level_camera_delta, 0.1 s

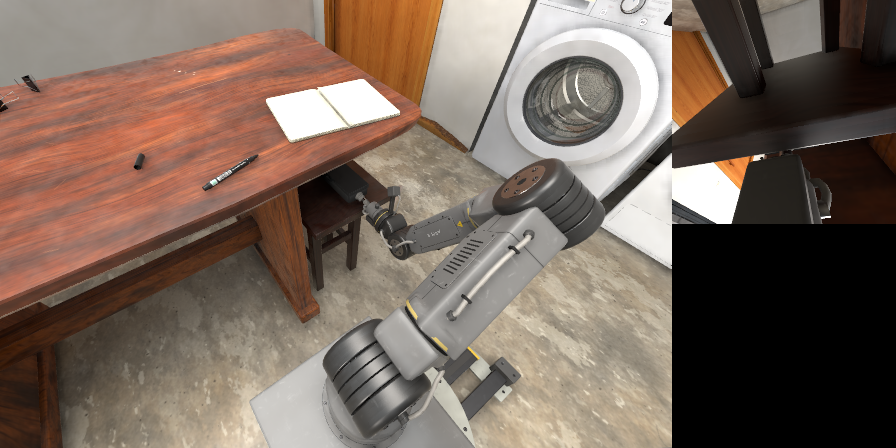R 65 592 601, -56 0 83, -83 0 -56, 0. Base. Head -35 50. Camera 1062, 0 77 64, 100 0 0

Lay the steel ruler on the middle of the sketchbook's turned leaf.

R503494496500500500500
